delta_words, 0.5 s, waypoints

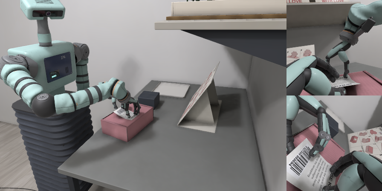R -72 486 918, 1 100 0, 70 -1 72, 30, tips 11 17 104, 18 60 105, 3 60 105. L -138 471 964, 18 61 -77, -84 50 20, 22, tips 13 -22 104, 18 -56 105, 3 -56 105. Base. Camera 578, -1 39 92, 100 3 0

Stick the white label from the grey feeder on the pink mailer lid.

R left 1 down 12 tipleft 1 close 10t503509499i500495499m501498500 L left 8 away 5 tipaway 0 open 1t500500500i500500500m500499500 B500500500
